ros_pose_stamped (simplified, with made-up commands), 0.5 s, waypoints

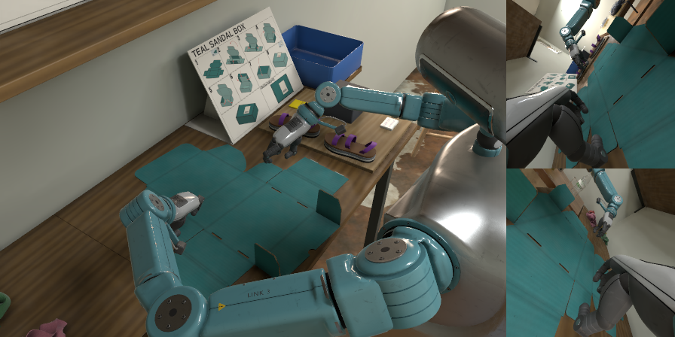R 575 -149 48, 26 15 -95, 17 97 19, 30, tips 16 16 107, 16 78 108, 6 43 74. L 576 182 50, 27 -15 -95, -16 97 -20, 31, tips 16 -16 107, 16 -79 108, 6 -44 74. Base. Camera -76 663 853, 53 -58 -62, -74 -67 -1
right_pose: {position: {x: 0.5752, y: -0.1488, z: 0.0477}, orientation: {x: 0.097, y: 0.984, z: 0.086, w: 0.126}}
right_gripper: {position: 0.0303}
right_thumb: {thumb_x: 0.0159, thumb_y: 0.0155, thumb_z: 0.1070}
right_index: {index_x: 0.0160, index_y: 0.0784, index_z: 0.1077}
right_middle: {middle_x: 0.0061, middle_y: 0.0433, middle_z: 0.0743}
left_pose: {position: {x: 0.5760, y: 0.1816, z: 0.0500}, orientation: {x: -0.094, y: 0.984, z: -0.088, w: 0.127}}
left_gripper: {position: 0.0305}
left_thumb: {thumb_x: 0.0157, thumb_y: -0.0156, thumb_z: 0.1072}
left_index: {index_x: 0.0158, index_y: -0.0786, index_z: 0.1076}
left_middle: {middle_x: 0.0065, middle_y: -0.0436, middle_z: 0.0739}
base: {forward: 0.0000, left: 0.0000, turn_left: 0.000}

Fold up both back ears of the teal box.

right_pose: {position: {x: 0.6101, y: -0.1577, z: 0.0197}, orientation: {x: 0.105, y: 0.980, z: 0.084, w: 0.146}}
right_gripper: {position: 0.0316}
right_thumb: {thumb_x: 0.0160, thumb_y: 0.0155, thumb_z: 0.1070}
right_index: {index_x: 0.0159, index_y: 0.0787, index_z: 0.1077}
right_middle: {middle_x: 0.0061, middle_y: 0.0433, middle_z: 0.0744}
left_pose: {position: {x: 0.6118, y: 0.1897, z: 0.0200}, orientation: {x: -0.101, y: 0.981, z: -0.087, w: 0.144}}
left_gripper: {position: 0.0319}
left_thumb: {thumb_x: 0.0158, thumb_y: -0.0156, thumb_z: 0.1073}
left_index: {index_x: 0.0156, index_y: -0.0787, index_z: 0.1077}
left_middle: {middle_x: 0.0064, middle_y: -0.0437, middle_z: 0.0740}
